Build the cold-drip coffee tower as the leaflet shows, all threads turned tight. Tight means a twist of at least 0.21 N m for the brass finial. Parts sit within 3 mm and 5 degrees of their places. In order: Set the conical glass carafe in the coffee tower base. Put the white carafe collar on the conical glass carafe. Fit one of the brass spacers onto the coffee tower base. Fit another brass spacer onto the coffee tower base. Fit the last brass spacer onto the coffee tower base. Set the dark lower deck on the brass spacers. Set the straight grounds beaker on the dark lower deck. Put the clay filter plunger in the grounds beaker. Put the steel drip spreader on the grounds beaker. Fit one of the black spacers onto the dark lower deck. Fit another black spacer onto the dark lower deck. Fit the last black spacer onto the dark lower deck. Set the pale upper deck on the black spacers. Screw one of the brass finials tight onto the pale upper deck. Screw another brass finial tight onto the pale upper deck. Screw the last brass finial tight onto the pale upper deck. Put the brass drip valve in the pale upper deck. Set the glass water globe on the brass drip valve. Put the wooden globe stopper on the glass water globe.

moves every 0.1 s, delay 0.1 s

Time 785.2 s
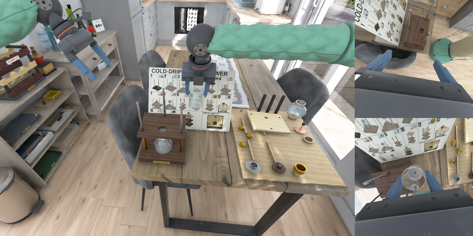C542 R515595391502597526600500492058e639538345 L435572391553585495491499400110e327554299

R450503481e453500527
R453510477e456504524
R458518474
R465523475
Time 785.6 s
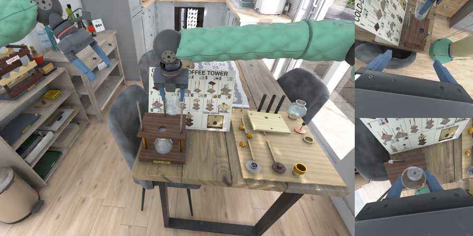C542 R493598383502597526600500492058e620536356 L435571391553585495491499400110e327554299

R478522482
R490517491
R497511496
R500507497
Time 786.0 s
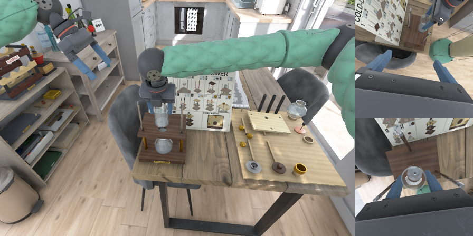C542 R485608377502597526600500492058e609542362 L435571391553585495491499400110e328554299

R501503499
R501501499
R501500499
hold
